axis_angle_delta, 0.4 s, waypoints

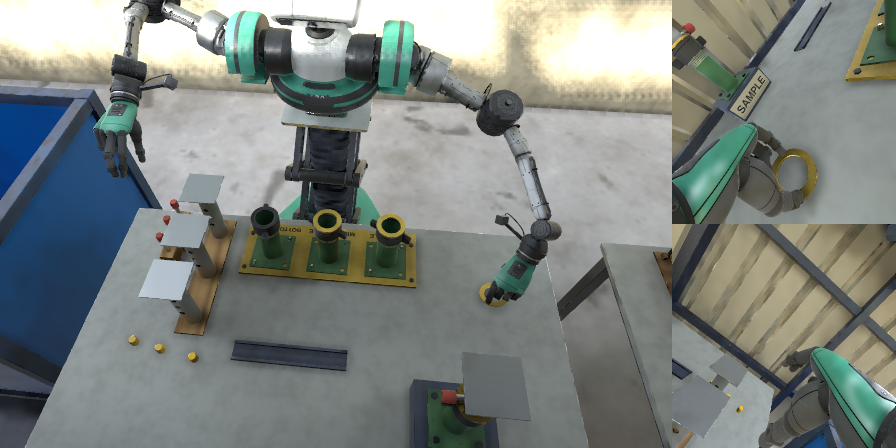R 493 -370 392, 47 5 -88, 87 10 48, 94, tips 15 -8 124, 24 101 125, 6 102 125, -10 40 66, -21 39 60. L 517 542 45, 1 0 -100, -84 55 -1, 35, tips 16 -12 125, 15 -80 125, 6 -45 63, -10 -42 57, -22 -41 51. Base. Camera 1081 197 1074, -58 -9 -81, -14 99 -1

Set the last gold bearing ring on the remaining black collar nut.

right position: 0.0 0.0 0.0; gripper: 9.5; thumb: 0.0 0.0 0.0; middle: 0.0 0.0 0.0; ring: 0.0 0.0 -0.1; little: 0.0 0.0 0.0
left position: -1.0 -10.1 10.5; rotation: -0.05 0.14 -0.99 13.3; gripper: 2.1; thumb: 0.2 -3.5 -0.8; index: 0.3 3.1 -0.8; middle: 0.0 -0.1 -0.1; ring: -0.1 -0.1 -0.1; little: 0.0 -0.1 -0.1
base: 0.0 0.0 0.0
